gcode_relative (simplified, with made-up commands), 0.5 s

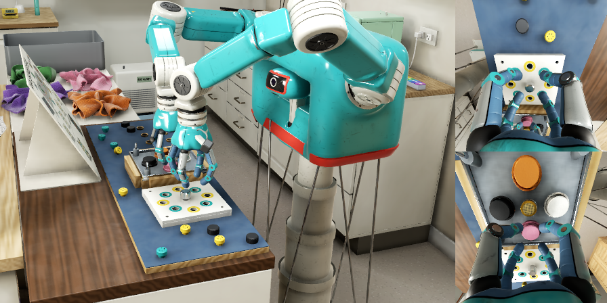R 434 22 80, -1 0 -100, -63 78 0, 39, tips 0 -26 123, 26 0 123, 0 26 123, -26 0 123. L 449 208 108, 0 0 -100, 71 71 0, 41, tips 0 27 123, 27 0 123, 0 -27 123, -27 0 123. Base. Camera 847 1300 656, -37 -84 -39, -92 39 3

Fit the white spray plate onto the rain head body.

T1 G91 G1 X28.6 Y-83.0 Z28.4 A0.0 B0.0 C0.0 S24.5
T1 M100 (thumb) 0.0 1.1 1.2
T1 M100 (index) -2.7 0.0 -0.1
T1 M100 (middle) 0.0 -2.1 0.6
T1 M100 (ring) 1.9 0.0 0.6
T2 G91 G1 X-2.3 Y-47.0 Z-8.7 A0.0 B0.0 C0.0 S25.7
T2 M100 (thumb) 0.0 -4.5 0.0
T2 M100 (index) -4.1 0.0 0.0
T2 M100 (middle) 0.0 3.5 0.1
T2 M100 (ring) 4.2 0.0 0.0
